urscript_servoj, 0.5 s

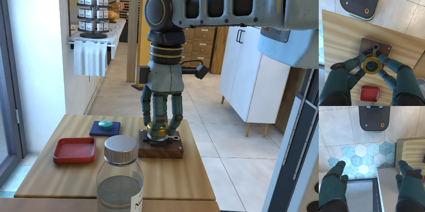R joints 101 26 -86 104 102 -96 -11, 409 -39 184, 0 0 -100, 0 100 0, 112, tips 19 -66 131, 19 66 131, -19 66 131, -19 -66 131. L joints 97 70 -104 115 -92 81 154, 425 290 55, 0 0 -100, -32 95 -1, 25, tips 19 20 130, 19 -20 130, -19 -22 130, -19 21 131. Torso joints 708. Base. Camera 441 776 299, -2 -92 -38, -100 -1 8
servoj([1.7564, 0.4541, -1.4928, 1.8218, 1.7727, -1.6828, -0.1850]) # right
rq_move(0) # right
set_thumb([0.019, -0.066, 0.131]) # right
set_index([0.019, 0.066, 0.131]) # right
set_middle([-0.019, 0.066, 0.131]) # right
set_ring([-0.019, -0.066, 0.131]) # right
servoj([1.6846, 1.2184, -1.8224, 2.0140, -1.5992, 1.4164, 2.6853]) # left
rq_move(198) # left
set_thumb([0.019, 0.020, 0.130]) # left
set_index([0.019, -0.020, 0.130]) # left
set_middle([-0.019, -0.022, 0.130]) # left
set_ring([-0.019, 0.021, 0.131]) # left
set_torso([0.708])
set_base([0.000, 0.000, 0.0000])

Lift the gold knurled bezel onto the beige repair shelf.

servoj([1.7116, 1.2236, -1.7945, 2.0177, -1.5671, 1.4623, 2.6800]) # left
rq_move(231) # left
set_thumb([0.019, 0.016, 0.129]) # left
set_index([0.019, -0.013, 0.128]) # left
set_middle([-0.019, -0.012, 0.127]) # left
set_ring([-0.019, 0.010, 0.128]) # left
set_base([0.000, 0.000, -0.0004])
